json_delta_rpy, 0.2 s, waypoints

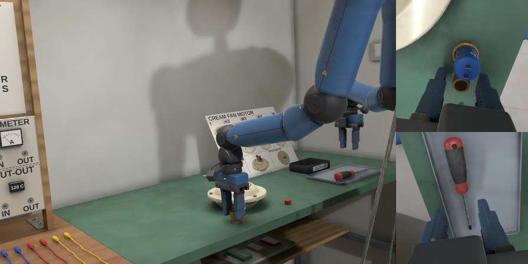R 290 -496 129, 0 -1 -100, 94 -35 1, 41. L 484 117 31, 0 0 -100, -94 35 0, 40. Base. Camera -80 1169 438, 53 -84 -14, -85 -53 -6

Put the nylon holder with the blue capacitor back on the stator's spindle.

{"right": {"position": {"x": 0.1, "y": 0.0, "z": -0.5}, "rotation": {"roll": 0.1, "pitch": 0.2, "yaw": 0.0}}, "left": {"position": {"x": -0.6, "y": 0.1, "z": 0.6}, "grip": 0.00}, "base": {"forward": -0.4, "left": 0.0, "turn_left": 0.0}}
